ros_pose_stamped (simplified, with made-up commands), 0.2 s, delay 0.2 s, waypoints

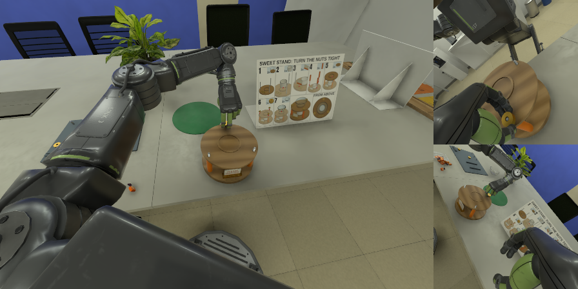R 423 -320 345, -2 -2 -100, 51 86 -3, 36, tips 15 21 125, 23 72 125, 6 73 125, -10 40 66, -22 39 60. L 503 144 130, 0 -1 -100, 87 49 -1, 19, tips 16 -30 124, 24 -63 125, 6 -64 125, -10 -43 56, -22 -42 51. Base. Head 20 50. Camera 94 25 509, 60 22 -77, 34 -94 0
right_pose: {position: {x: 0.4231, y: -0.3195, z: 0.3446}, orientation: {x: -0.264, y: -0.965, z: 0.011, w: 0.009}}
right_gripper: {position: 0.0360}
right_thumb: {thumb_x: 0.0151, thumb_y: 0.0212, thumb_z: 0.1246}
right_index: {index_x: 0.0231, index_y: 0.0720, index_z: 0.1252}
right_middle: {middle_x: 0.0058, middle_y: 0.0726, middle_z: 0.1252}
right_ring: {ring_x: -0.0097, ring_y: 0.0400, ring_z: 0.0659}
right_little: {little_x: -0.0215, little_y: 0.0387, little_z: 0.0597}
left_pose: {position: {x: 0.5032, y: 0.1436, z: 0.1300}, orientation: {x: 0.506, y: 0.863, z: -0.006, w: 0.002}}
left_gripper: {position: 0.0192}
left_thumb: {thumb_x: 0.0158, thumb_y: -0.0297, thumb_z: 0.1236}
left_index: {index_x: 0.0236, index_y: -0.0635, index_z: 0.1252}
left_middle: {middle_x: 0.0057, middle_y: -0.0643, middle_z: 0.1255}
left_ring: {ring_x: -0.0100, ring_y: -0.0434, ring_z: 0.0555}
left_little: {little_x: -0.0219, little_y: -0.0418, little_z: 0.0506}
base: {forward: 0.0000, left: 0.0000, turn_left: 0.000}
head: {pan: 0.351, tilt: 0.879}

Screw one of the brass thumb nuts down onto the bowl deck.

right_pose: {position: {x: 0.4232, y: -0.3190, z: 0.3447}, orientation: {x: -0.262, y: -0.965, z: 0.011, w: 0.006}}
right_gripper: {position: 0.0362}
right_thumb: {thumb_x: 0.0153, thumb_y: 0.0214, thumb_z: 0.1248}
right_index: {index_x: 0.0232, index_y: 0.0728, index_z: 0.1257}
right_middle: {middle_x: 0.0058, middle_y: 0.0727, middle_z: 0.1252}
right_ring: {ring_x: -0.0097, ring_y: 0.0400, ring_z: 0.0650}
right_little: {little_x: -0.0213, little_y: 0.0386, little_z: 0.0597}
left_pose: {position: {x: 0.5037, y: 0.1412, z: 0.1300}, orientation: {x: 0.565, y: 0.825, z: -0.010, w: -0.002}}
left_gripper: {position: 0.0046}
left_thumb: {thumb_x: 0.0119, thumb_y: -0.0407, thumb_z: 0.1206}
left_index: {index_x: 0.0226, index_y: -0.0571, index_z: 0.1234}
left_middle: {middle_x: 0.0056, middle_y: -0.0563, middle_z: 0.1225}
left_ring: {ring_x: -0.0101, ring_y: -0.0437, ring_z: 0.0553}
left_little: {little_x: -0.0213, little_y: -0.0409, little_z: 0.0511}
base: {forward: -0.0004, left: -0.0004, turn_left: 0.000}
head: {pan: 0.351, tilt: 0.873}
